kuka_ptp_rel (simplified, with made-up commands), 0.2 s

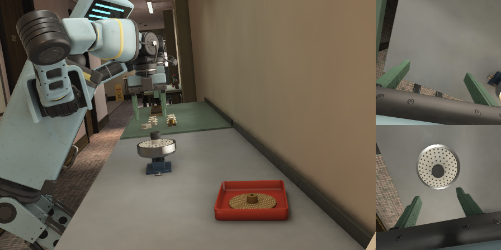R joints 38 118 8 132 121 -83 139, 332 -363 184, 0 0 -100, 99 -15 0, 70. L joints 140 16 -85 100 111 -97 86, 432 16 204, 0 0 -100, 0 -100 0, 110. Torso joints 361. Base. Camera 166 -1435 333, 25 95 -17, 96 -27 -9

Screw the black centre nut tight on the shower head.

R: PTP_REL {A1 13.38, A2 -3.66, A3 -11.48, A4 -1.73, A5 -2.02, A6 -6.20, A7 -5.13}
L: PTP_REL {A1 -0.05, A2 0.23, A3 0.01, A4 0.14, A5 -0.02, A6 0.03, A7 -0.08}
